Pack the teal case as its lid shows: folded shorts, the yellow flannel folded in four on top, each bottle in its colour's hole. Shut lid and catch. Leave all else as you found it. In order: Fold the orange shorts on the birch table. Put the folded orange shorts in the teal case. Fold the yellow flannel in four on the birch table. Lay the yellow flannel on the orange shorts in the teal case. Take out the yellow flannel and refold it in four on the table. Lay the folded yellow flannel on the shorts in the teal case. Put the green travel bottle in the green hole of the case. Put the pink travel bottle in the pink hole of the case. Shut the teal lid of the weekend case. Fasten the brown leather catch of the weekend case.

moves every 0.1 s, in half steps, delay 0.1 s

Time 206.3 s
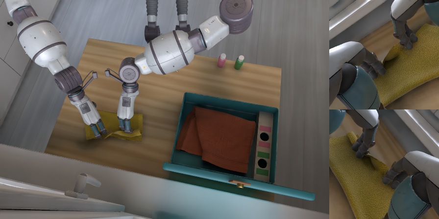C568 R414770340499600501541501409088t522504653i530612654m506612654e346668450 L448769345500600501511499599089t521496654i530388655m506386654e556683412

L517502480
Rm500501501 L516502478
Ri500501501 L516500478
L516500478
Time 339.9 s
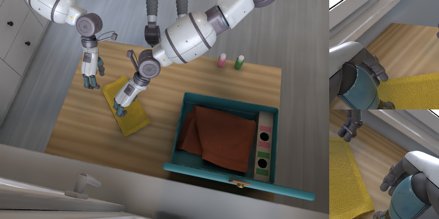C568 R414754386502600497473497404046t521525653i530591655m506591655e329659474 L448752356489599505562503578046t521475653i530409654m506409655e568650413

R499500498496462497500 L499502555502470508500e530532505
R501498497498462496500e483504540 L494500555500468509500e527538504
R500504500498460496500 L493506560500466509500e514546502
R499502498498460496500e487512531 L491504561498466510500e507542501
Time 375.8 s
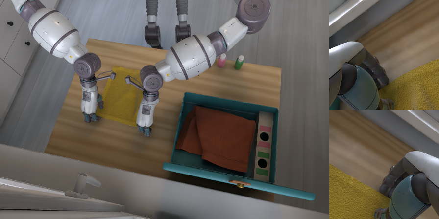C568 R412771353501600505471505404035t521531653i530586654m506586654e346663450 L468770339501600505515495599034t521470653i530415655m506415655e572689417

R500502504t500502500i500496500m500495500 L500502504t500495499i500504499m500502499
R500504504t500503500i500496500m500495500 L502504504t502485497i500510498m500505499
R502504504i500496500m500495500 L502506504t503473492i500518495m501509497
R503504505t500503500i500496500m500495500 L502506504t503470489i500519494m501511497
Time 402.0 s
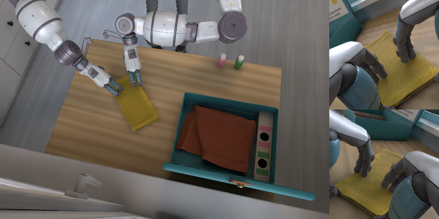C568 R428769387532594512563489423063t521517653i530600655m506600655e328670477 L450769398494599491467507594064t521484653i530400655m506400655e560719425

hold
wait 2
R500502500 L500502500
R503504501 L500504500
R503506501 L500506500
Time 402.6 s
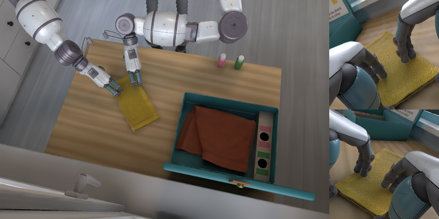C568 R428769387532594512563489423063t521517653i530600655m506600655e328671477 L450769398494599490467507594064t521484653i530400655m506400655e560718424

R503506501 L500506500
R500506500 L500506500
R501506502 L499506498m500499500
Rt501499500 L499508498
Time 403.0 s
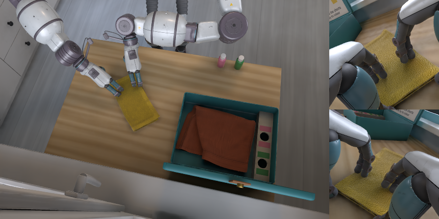C568 R429770387532594512563489423064t521516653i530600655m506600655e328671476 L450770398494599490467507594064t521484653i530400655m506400654e560718425

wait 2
Rt501501500i500498500m500498500 Lt500498500i500502500m500501500
R502504499t501503500m500499500 L501506497t501496500
R503506496t501507500i500496500m500497500 L502506495t501489500i500507500m500503500
R504506495t501514498i500492499m500495499 Lt501481498i500511499m500506499
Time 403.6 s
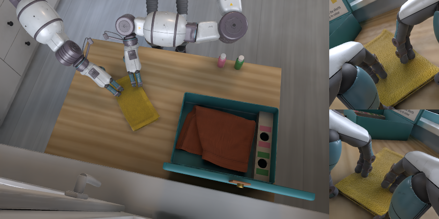C568 R429770388531594512563489423062t521517653i530599655m506600655e329671476 L450770398494599491467507594063t521484653i530401655m506400654e560719425

R504504495t501521497i500487499m500493499 L502506495t502478497i500514498m500508499
R504504495t501520496i500487498m500492498 L502504495t501481496i500513498m500509499
R503502496t501515497i500489498m500491499 L502504495t501487497i500511498m500509499
R503504496t500509498i500492498m500491499 L503504496t500493499i500508499m500508500
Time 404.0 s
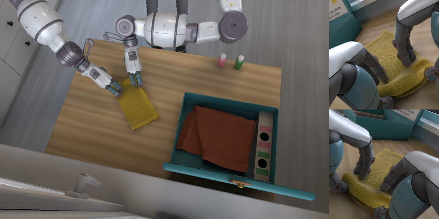C568 R430770387532594512563489423039t522533651i530589654m506595654e329671475 L450770397494599490467507594035t523465651i530412654m506406653e560718425

R502504495t500505500i500495500m500493500 L503504496t500499501
R502504495m500495500 L500504496t499502502i500502501m500503501
R502504495i500498500m500496500 L500506496t499503502m500503501
R503504496i500498500m500496500 L500506496t499503501
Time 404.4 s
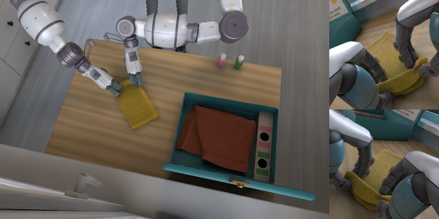C568 R431771386532594512563488423018t523544650i530579653m506586653e330672474 L451770395494599490467508594019t523458650i530421653m506416653e560718425

R503506496501500497500t499501500i500498500m500496500 L502506495500500500500m500502501
R503506496 L502506495m500502501
R502506495t500504500i500496500m500496501 L502506495t500499500i500501500
R504504495500500500500t501509498i500493499m500495500 L502506495500500500500t501493498i500504499m500502500
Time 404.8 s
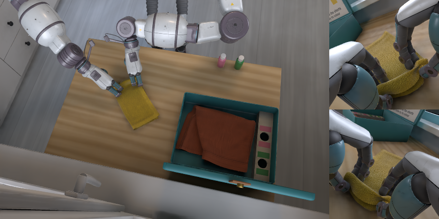C568 R431771385533594512563488423016t523544650i530578653m506582652e330672474 L451770395495599490467508594020t522460651i530422653m506419653e561718425

R504506495t501511497i500492498m500495500 L502506495t501486496i500508498m500504499
R503506496499500498500t501512497i500492498m500495500 L502506495497500499500t501486496i499508498m500504499
R503506496i500493498m500495499 L502504495i499507498
R503506496497500499500t500509497m500496499 L502506495t500491497i499507498m500503500
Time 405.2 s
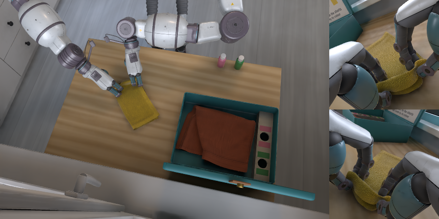C568 R432771384533594511563487423008t523547650i530574652m506578652e330673473 L451770394495599489467509594009t523454650i530425652m506422652e561718425

R504506495497500499500t500510497i500493498m500495499 L502506495497500499500
R504506494i499493498 L504506494t501491497i500508498m500502500
R502506495499500498500i499492498 L502506495497502499500t501490497m500502500
R503506496496500497500t500511496m500496499 L503506492497502499500i500509498
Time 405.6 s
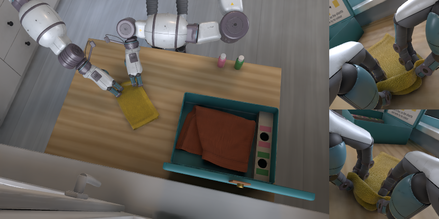C568 R433770384534593509563485424005t524549650i530573653m506575653e330674473 L452770393496599486467511594006t523452650i529426652m506426652e561718425

R503506496496500497500i500492497m500495499 L502506495496500497500
R504506495496500497500t500512496i500492497 L504506494496500497500t501489497m500502501
R504506494496500497500 L502506495496500497500i500509497m500502500
R503506496498500496500i500491497 L502506495497500499500m500502500
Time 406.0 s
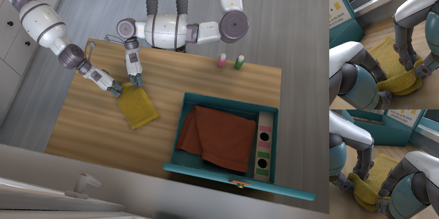C568 R433770383536593507562482424004t524549651i529572653m506574653e330675474 L452770392497599484468514594006t523453650i529427653m506427652e561718424

R501506497499500498500 Lt500488496i500510497m500503499
Rt500512496
hold
Rm500495499
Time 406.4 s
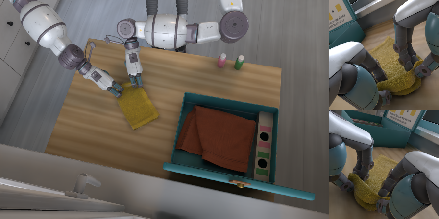C568 R433770382537593506562480424004t524549651i530572653m506574653e330676475 L452770391497598482468516593005t523452651i530427654m506428652e561717424

Lt500487496i500511497
Rt500513496
Ri500490497
hold
R501500497m500495498 L501502497i500511496m500503499
R501494497t500514495i499489497m500494498 L503494496t501486495
R503486496 L503486496
R503476496t499512496i499491497m500495498 L503476496
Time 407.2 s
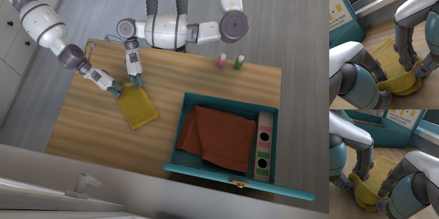C568 R434769382537593506562480424004t524549651i530572654m506573654e330676475 L453770391497598483468516593005t523452651i530427654m506428652e561717424

R503470496t499506498i500495498m500497499 L503470496
R502470499t499504499i500496499m500498500 L503468496
R501470497 L501470497m501504499e502482490
R501470497 L500472496
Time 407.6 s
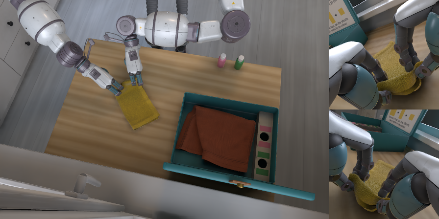C568 R434764382537593506562480424004t523548652i529572654m506573654e329673475 L453764391497598483468516593005t523452651i530427654m506428652e561715424

R503472496t499506498 L502472495i499512496
R503472496m500497499e498482501 L503472496
R503476496 L504476498
R501482497 L502482499
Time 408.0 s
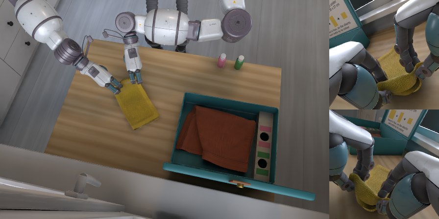C568 R434758381537593506562480424004t523547652i529571654m505573654e329671476 L453758390497598483468516593004t523452651i530427654m506428653e562712422

R500492500
hold
R500500500
L500500500
hold
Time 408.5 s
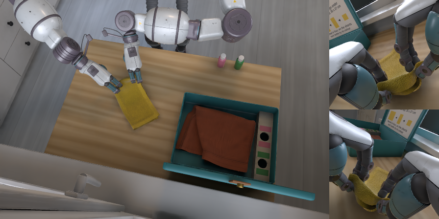C568 R434756381537593506562480424004t523547652i529571654m505573654e329670476 L453756390497598483468516593004t523452651i530427654m506428653e562711422

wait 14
Rt499508498i500495498
Rt500510497i500493498m501496499
hold
Rt500510497
Rm500496498
Rt500511496i500493497
Rm500495498
hold
hold
R504490494 L504490494
R507478487 L507478487
R511464478 L511464478501500502500e512476492
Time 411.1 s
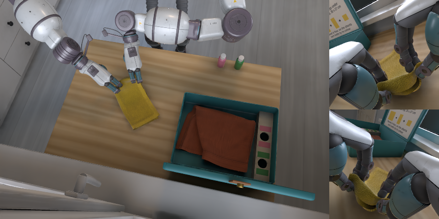C568 R435755380537593506562480424003t523548652i530571654m506572654e329669476 L454755389497598483468516593004t523452651i530427654m506428653e562711422

R513456473503502501500 L513458473e517470489
R517450471 L516450469503502501500e518468491
R517448471 L516448469503502501500e517470494
R515450472501500502500 L516448469e517470494
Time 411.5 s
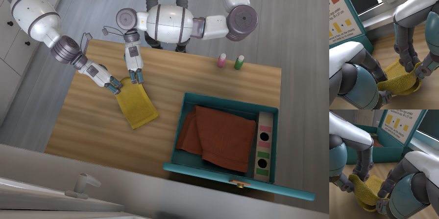C568 R438746375537593507562482423003t523548652i530571654m506572654e330666472 L457746383496599484468514594004t523452651i530427654m506428653e565706420

R512450471 L514450470501500502500e514470493
R514450470503502501500 L514452470503502501500
R515450472503502501500 L514450470
R515448472e512474480 L514448470503502501500
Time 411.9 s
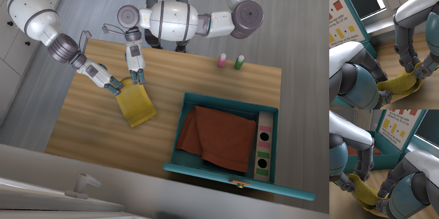C568 R441736369536593508561483423003t523548652i530571654m506572654e333662468 L459736377495599485469513594004t523452651i530427654m506428653e568700418

R513448473501504502500e514472479 L515448472501502502500
R511448474503504501500e516470478 L514448470501504502500
R511448474503504501500 L514448470501504502500
R511450474503504501500 L512450471503504501500
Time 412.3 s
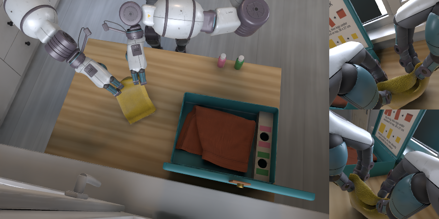C568 R443725363536593509560485421003t523548652i530571654m506572654e336657464 L462725371494599486471511595004t523452651i530427654m506428653e571694417

R511452474501506502500 L512450471503504501500
R510448472501506502500 L512448471503506501500e512466494
R511448474503504501500e516472483 L514450470503506501500e513466495
R512448476503504501500 L514448470501504502500t500485495e514468497
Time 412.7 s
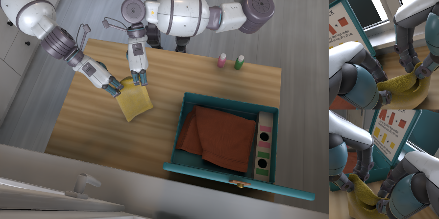C568 R445715358535593509557486419003t523548652i530570654m506572654e338652460 L465715366493599489474509596004t523453651i530427654m506429653e573688417

R514448475503506501500 L516448469502504504500e513470498
R517454476501506502500 L518452470503506501500
R518452473501508502500 L520454469503508501500
R520452474501510502500 L521452467501510502500m500504499
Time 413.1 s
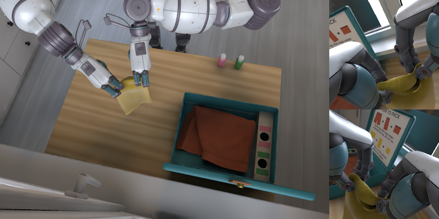C568 R448706353535593509554488417003t523548652i530570654m506572654e342646456 L468707360492599491477507597004t523452651i529427654m506428653e576682416

R523454475501510502500 L523454466501512502500
R524458476500512500500e521464485 L527458466500512500500i500513496
R526458476500512500500e522460486 L528458467500512500500
R526460476500512500500e527462482 L528458467500512500500
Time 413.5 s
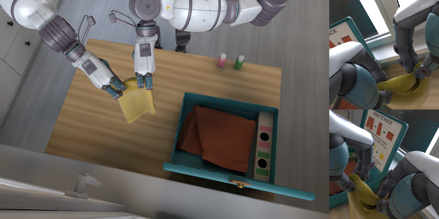C568 R453696347535593507547489413003t523548652i530570654m506572654e346640453 L473696353491599492485506599004t524453652i530427654m506429653e580677417

R528462476500512500500e527468482 L530462467501512502500t500484495
R528462476500512500500e528464484 L534462465501512502500t500484494
R529464478500512500500 L533466467501512502500
R524470481501510502500 L528470472500510500500t500484494i499514495m500504498
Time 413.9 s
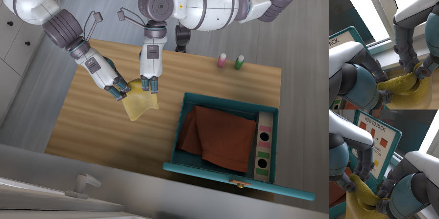C568 R459688342535593505540490409003t522548652i530570654m506572654e352633449 L479688346490599494494505600004t524452652i530427654m506429653e584673418

R520478487500508500500 L521478480
R510490493500504500500 L511488490
L501496497498502501500
hold
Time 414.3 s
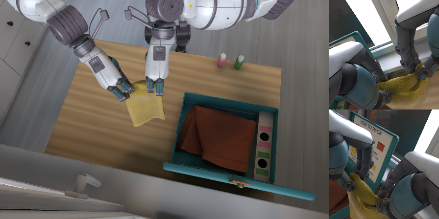C568 R462685340535594504536490407003t522548652i530570654m506572654e356628447 L483684342490599494497505600004t524452652i529427654m506429653e587671419

L500502500500500500500
L500500500
hold
hold
